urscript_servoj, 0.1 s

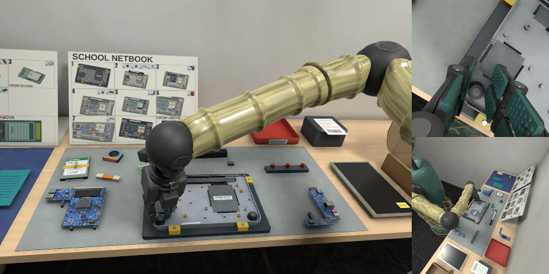R joints 102 23 76 122 -104 -77 97, 604 80 46, 31 3 -95, 7 -100 -1, 25. Torso joints 542. Camera 135 186 540, 78 -35 -52, -36 -93 8
servoj([1.7741, 0.4040, 1.3203, 2.1301, -1.8223, -1.3520, 1.6987])
rq_move(199)
set_torso([0.542])

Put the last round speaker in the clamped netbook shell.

servoj([1.7817, 0.4059, 1.3275, 2.1310, -1.8111, -1.3573, 1.6943])
